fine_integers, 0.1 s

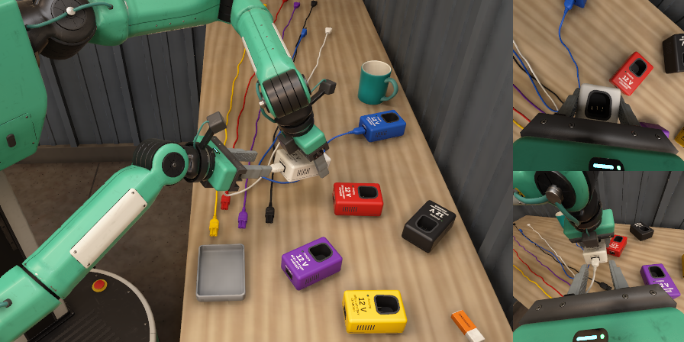R 446 386 166, 22 87 -45, 97 -25 0, 40. L 475 527 100, 11 35 -93, 95 -30 0, 65. Camera 928 -132 795, -50 54 -68, 73 68 0
44601,38629,16634,-17663,-13696,-10910,4017,47540,52663,9974,-23307,-17027,-4416,6484

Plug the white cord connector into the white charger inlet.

44518,38489,16990,-17648,-13714,-10896,4017,46284,55836,9711,-24531,-15375,-4891,5480
